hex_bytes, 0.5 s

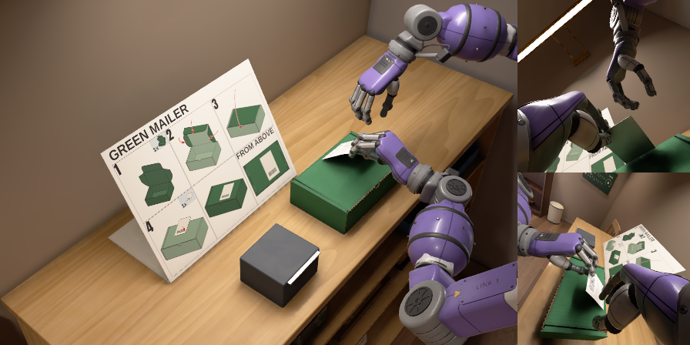R 263 869 1139, 0 100 -1, -87 0 -49, 30, tips 15 25 125, 21 69 125, 4 70 125, -12 70 122. L 221 893 1051, -69 46 56, 37 89 -28, 0, tips 16 -41 123, 22 -52 125, 5 -52 125, -12 -47 122. Base. Camera 1035, 0 68 74, 100 0 0

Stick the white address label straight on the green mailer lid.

782B8DA268028015F3B0B8008008008008008008008008008008008007F39817F573A8007FAFFF800800800800800800800800800800800800800800800
